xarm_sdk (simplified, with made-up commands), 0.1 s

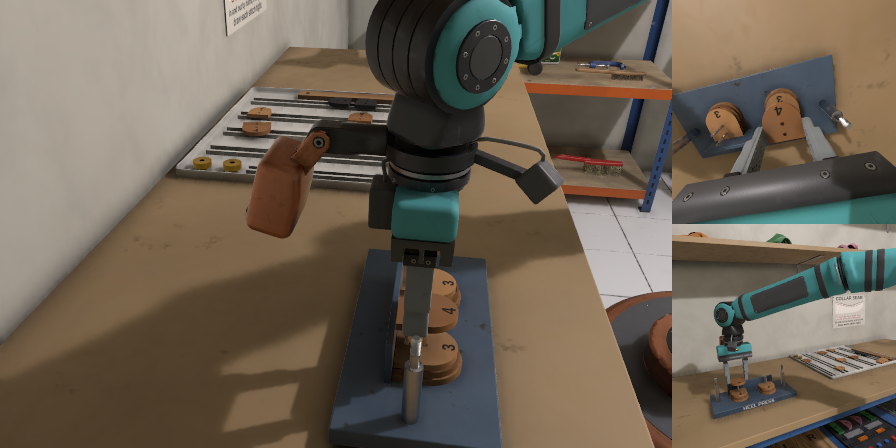R 599 505 888, 0 0 -100, -2 100 0, 50. Camera 589 957 1213, 16 -86 -48, -98 -18 1
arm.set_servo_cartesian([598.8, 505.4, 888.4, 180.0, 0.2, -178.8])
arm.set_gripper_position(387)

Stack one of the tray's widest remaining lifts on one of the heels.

arm.set_servo_cartesian([599.0, 505.8, 880.7, 180.1, 0.0, -178.7])
arm.set_gripper_position(326)
